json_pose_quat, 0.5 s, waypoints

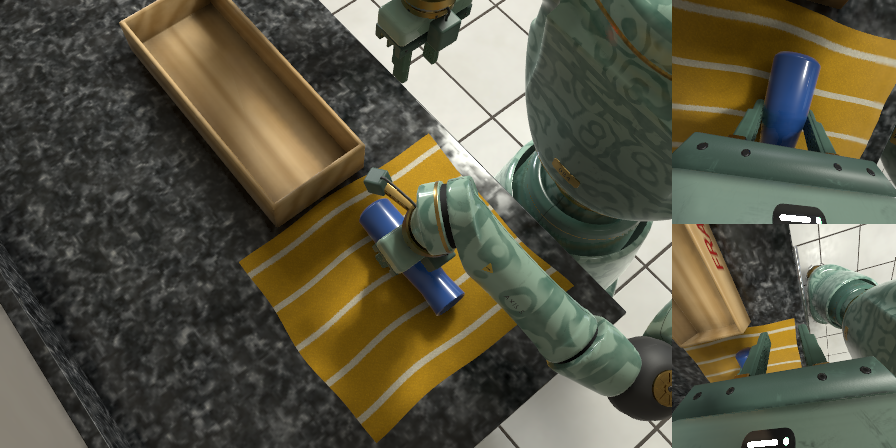R 367 -185 154, 1 0 -100, -100 -1 -1, 40. L 502 -26 23, 1 -26 -97, -100 0 -1, 52. Base. Camera 768 187 873, -23 -32 -92, -81 59 0
{"right": {"position": [0.367, -0.185, 0.154], "rotation": [0.002, -0.711, 0.703, -0.002], "gripper": 0.040}, "left": {"position": [0.502, -0.026, 0.023], "rotation": [0.091, 0.702, -0.700, 0.095], "gripper": 0.052}, "base": [0.000, 0.000, 0.000]}

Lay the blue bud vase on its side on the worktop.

{"left": {"position": [0.503, -0.026, 0.019], "rotation": [0.093, 0.702, -0.700, 0.092], "gripper": 0.079}}
